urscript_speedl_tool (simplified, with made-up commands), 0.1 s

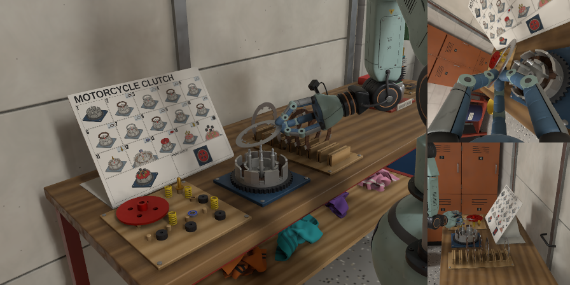R 150 331 931, -96 26 -2, 26 96 8, 0, tips 0 -8 147, 5 4 146, -6 4 145. Base. Camera 1334, -2 37 93, 100 6 0

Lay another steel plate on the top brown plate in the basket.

speedl(in_tool([0.014, 0.035, -0.005, 0.02, 0.30, 0.26]), a=5)
rq_move(245)
set_thumb([0.000, 0.000, 0.000])
set_index([0.000, 0.000, 0.000])
set_middle([0.000, 0.000, 0.000])
set_base([0.000, 0.000, 0.00])
